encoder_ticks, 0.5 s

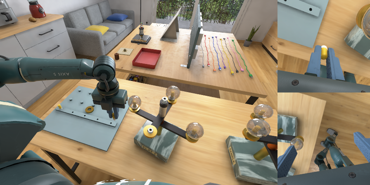R joints 160 85 -134 110 -76 114 -103, 330 -441 371, -1 -1 -100, -78 -62 1, 110. L joints 75 71 -84 126 -98 86 72, 352 281 165, 0 0 -100, 29 -96 0, 12. Torso joints 449. Base. Head 28 42. Camera 103 39 584, 66 35 -67, 47 -88 0
3871,3020,527,3294,1180,3346,871,110,2904,2859,1090,3485,928,3027,2866,12,449,0,0,2048,2366,2527

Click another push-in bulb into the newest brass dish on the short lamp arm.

3872,3019,528,3293,1181,3347,871,110,3020,2661,1132,3549,1051,3138,3274,0,448,0,0,2048,2365,2527
